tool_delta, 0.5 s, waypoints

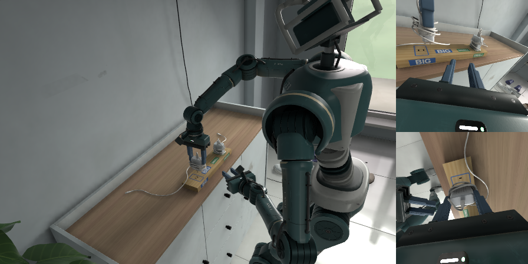R -58 698 973, 0 100 -1, -85 1 53, 53. L 70 759 949, -43 17 89, 90 -1 44, 30. Base. Camera 809, -4 50 86, 100 8 0

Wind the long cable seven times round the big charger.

R520496506500498500491 L500500500 B500500500
